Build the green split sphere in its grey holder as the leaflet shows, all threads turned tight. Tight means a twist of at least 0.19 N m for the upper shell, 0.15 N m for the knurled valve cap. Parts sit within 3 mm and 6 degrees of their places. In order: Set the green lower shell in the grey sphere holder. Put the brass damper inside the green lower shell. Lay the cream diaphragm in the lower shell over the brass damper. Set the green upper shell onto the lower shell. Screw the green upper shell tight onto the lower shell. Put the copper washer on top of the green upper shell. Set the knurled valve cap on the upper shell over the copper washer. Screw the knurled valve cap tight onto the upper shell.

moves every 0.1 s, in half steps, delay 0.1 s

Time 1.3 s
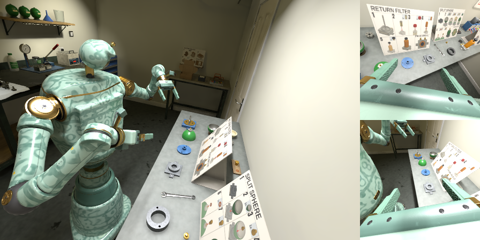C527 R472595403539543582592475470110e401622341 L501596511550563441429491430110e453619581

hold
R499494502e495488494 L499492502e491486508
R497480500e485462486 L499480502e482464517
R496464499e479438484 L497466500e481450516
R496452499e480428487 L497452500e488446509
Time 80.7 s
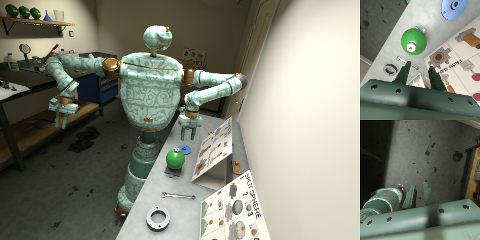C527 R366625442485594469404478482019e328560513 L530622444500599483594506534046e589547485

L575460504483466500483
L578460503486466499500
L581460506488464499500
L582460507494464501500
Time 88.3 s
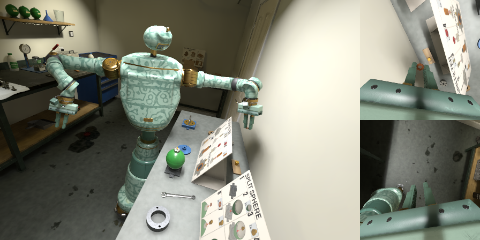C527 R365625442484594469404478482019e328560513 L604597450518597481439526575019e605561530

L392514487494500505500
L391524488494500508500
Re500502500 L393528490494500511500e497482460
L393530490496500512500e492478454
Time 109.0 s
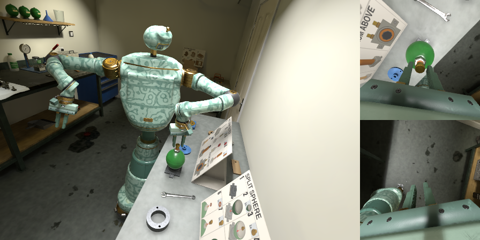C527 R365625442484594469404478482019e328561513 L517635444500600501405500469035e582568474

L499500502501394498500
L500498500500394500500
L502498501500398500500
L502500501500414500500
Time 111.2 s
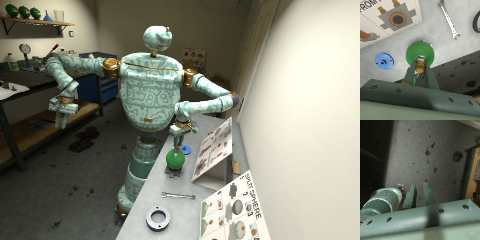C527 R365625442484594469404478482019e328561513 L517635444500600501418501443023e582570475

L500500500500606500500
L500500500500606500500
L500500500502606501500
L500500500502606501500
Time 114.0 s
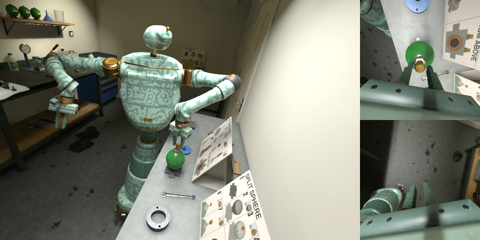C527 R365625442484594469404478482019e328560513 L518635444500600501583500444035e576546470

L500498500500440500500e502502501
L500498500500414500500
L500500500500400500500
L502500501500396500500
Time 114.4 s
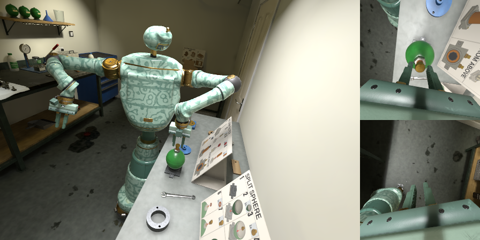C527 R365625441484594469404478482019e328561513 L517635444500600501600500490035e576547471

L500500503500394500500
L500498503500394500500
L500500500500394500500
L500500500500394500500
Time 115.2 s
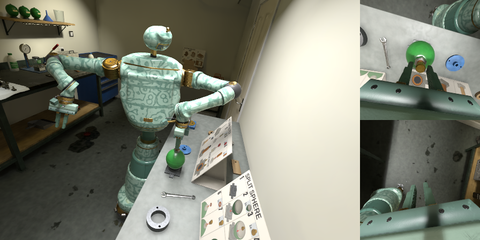C527 R366625442484594469404478482019e328561513 L518635444500600501509499600035e579556472

L499498502500394500500
L502500501500394500500
L502500501500394500500
L502500501498394499500
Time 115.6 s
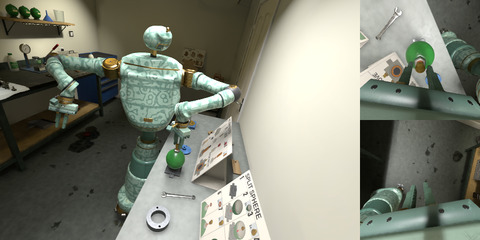C527 R365625442484594469404478482019e328561513 L518635444500600502436499577035e581560473

L500500500498394499500e503512502
L499500502500394500500
L500498500500394500500
L500498500500394500500
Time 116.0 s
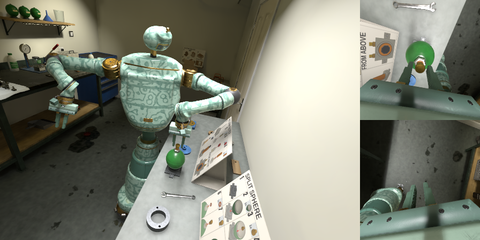C527 R365625442484594469404478482019e328561513 L517635444500600501400500509035e581564474

L500500500500394500500
L500500500500394497500
L500500500500394497500
L499500502500394500500
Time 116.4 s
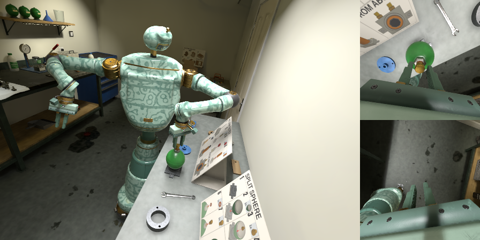C527 R366625442484594469404478482019e328561513 L517635444501600501424501435035e582569474

L500500503500398500500
L502500501500414500500
L500500500500436500500
L500500500500464500500
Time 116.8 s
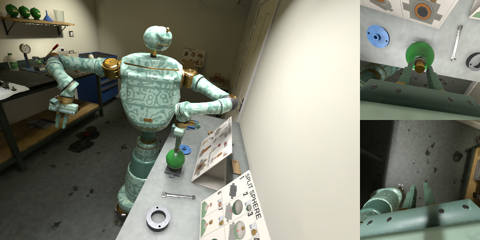C527 R366625442484594469404478482019e328561513 L518635444500600501482501402035e582574475

hold
hold
hold
L500498500500500500465
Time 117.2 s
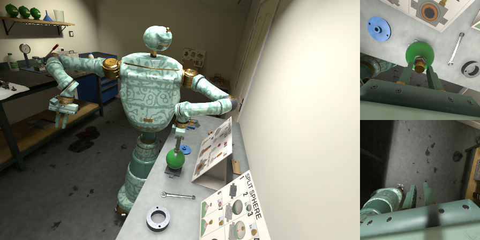C527 R365625442484594469404478482019e328561513 L517635444500600501493501400035e582576476

hold
hold
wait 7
L500498500498530499500
L500498500500564500500
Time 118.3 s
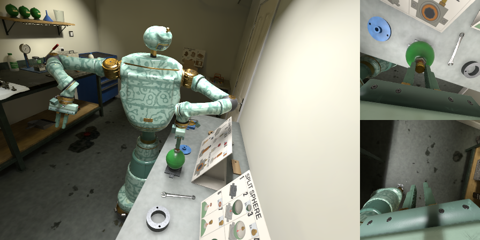C527 R366625442484594469404478482019e328561513 L518635444500600502493502400023e582576476

L500498500500588500500
L500498500499598502500
L499498502500604500500
L500498500500606500500
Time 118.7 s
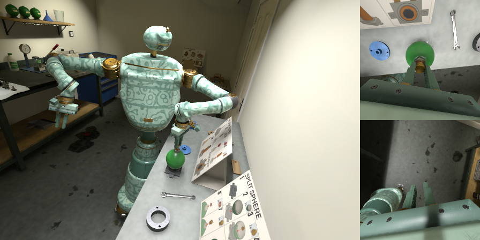C527 R365625442484594469404478482019e328561513 L518635444500600501439501421023e582572475

L500498500500606500500
L500498500500606500500
L500498500500608500500e496470495
L500498500502606501500
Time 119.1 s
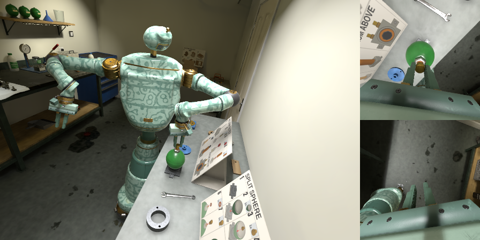C527 R365625442484594469404478482019e328561513 L517635444501600501401501488023e582567474

L500498500500606500500
L500498500500606500500
L500498500500606500500
L502498501500606500500
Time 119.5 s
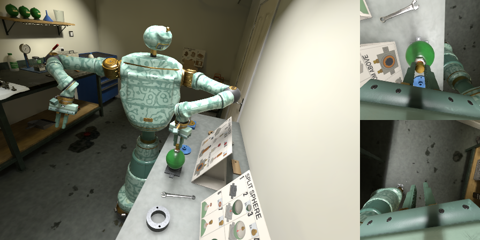C527 R365625442484594469404478482019e328561513 L517635444501600501422500562023e581562473

L502498501500606500500
L500498500502608501500
L500498500502606501500
L502498501500606500500
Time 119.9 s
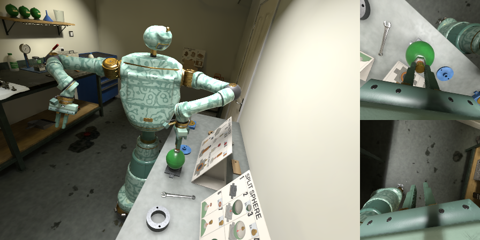C527 R365625442484594469404478482019e328561513 L517635444500600501489499599023e580557472

L500498500500606500500
L500498500500606500500
L500498500500606500500
L500498500500608500500
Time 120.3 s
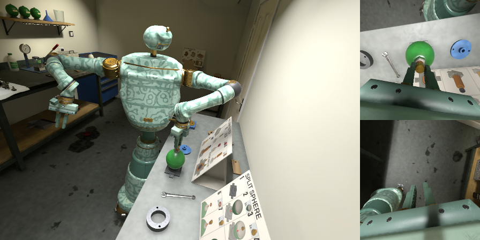C527 R365625442484594469404478482019e328561513 L517635444500600501562499578023e578553471

L500498500500606500500
L500498500500608500500
L501498498500606500500
L501498498500602500500
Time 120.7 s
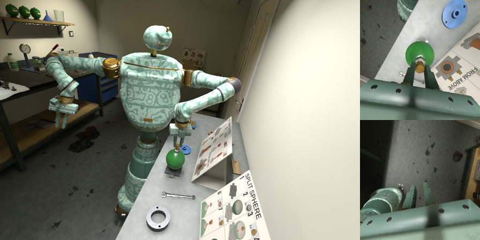C527 R366625442484594469404478482019e328561513 L517635445500600501600500510023e577550471

L500498500500586500500
L500498500500566500500
L500498500500538500500
L500498500500512500512
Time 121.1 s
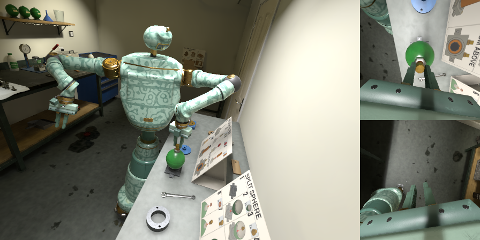C527 R365625442484594469404478482019e328561513 L518635444500600501586501449023e576547470

hold
hold
hold
L500498500500496500500
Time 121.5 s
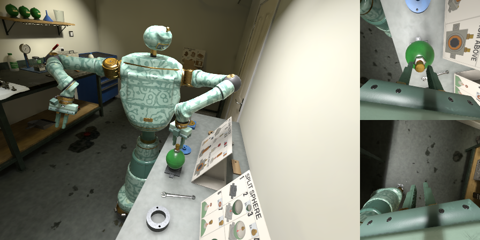C527 R365625442484594469404478482019e328561513 L518635444500600501583501444035e576546470

L500498500500470500500e500500500
L500500503500438500500
L500500503500414500500
L500500500500400500500
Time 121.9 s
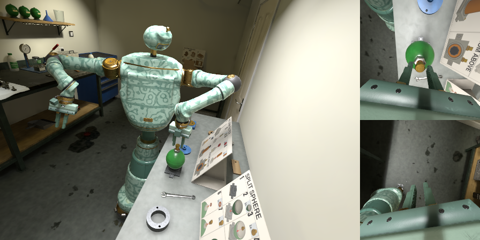C527 R365625442484594469404478482019e328561513 L518635445500600502596500472035e576547470

L500500500500394500500
L500500500500394500500
L500500500500392500500
L500500500500392500500
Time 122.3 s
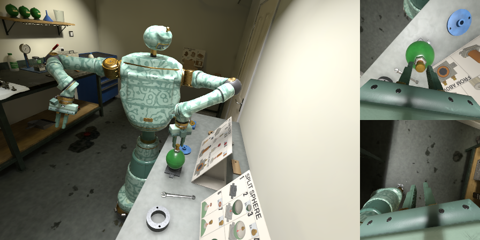C527 R365625442484594469404478482019e328561513 L517635444500600502588499548035e578551471

L502498501500394497500
L502498501500392497500
L499500502500392500500e503516502
Re500502500 L499500502499392502500
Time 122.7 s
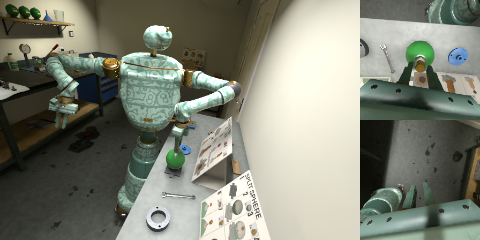C527 R365625442484594469404478482019e328561513 L518635444501600502527498596035e579555472

L500500500498392499500
L502500501500394500500e505518504
L500498500500394500500
L500500503500392500500
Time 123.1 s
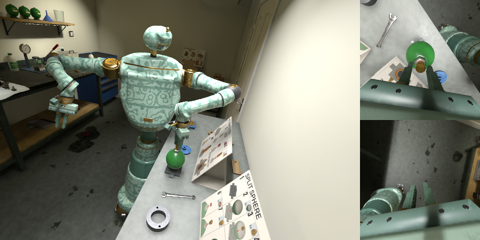C527 R365625441484594469404478482019e328561513 L518635444500600501450499587035e580559472

L500500500498394499500
L500500500498394499500
L500500500500392500500
L500500500500392500500
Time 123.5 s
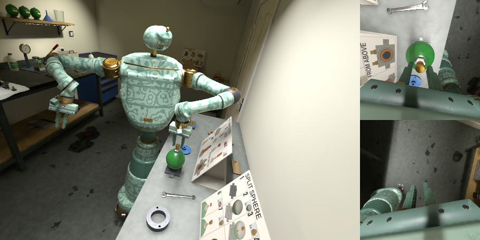C527 R365625442484594469404478482019e328561513 L517635444500600501403500525035e581564473

L500500500500392500500
L500498500498394499500
L500498503501392498500
L500500503501396498500
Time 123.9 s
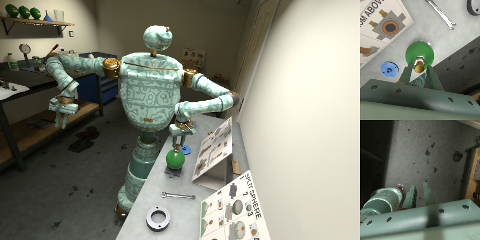C527 R365625442484594469404478482019e328561513 L517635444500600501415501448035e582569474

L500502500500412500500
L500500500500436500500e499510502
L502500501500464500500
hold
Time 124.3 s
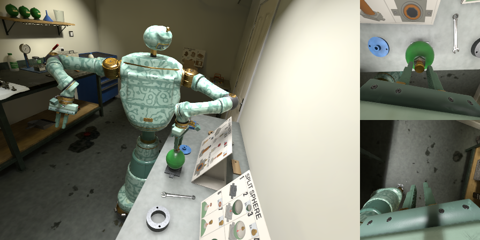C527 R366625442484594469404478482019e328561513 L517635444500600501457501410035e582573475

L499500502
hold
L500498500500500500465
hold
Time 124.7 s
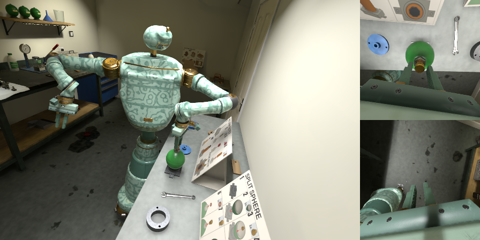C527 R365625442484594469404478482019e328561513 L517635444500600501459501409035e582573475

hold
hold
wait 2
L500500500500530500500
L500500500500562500500
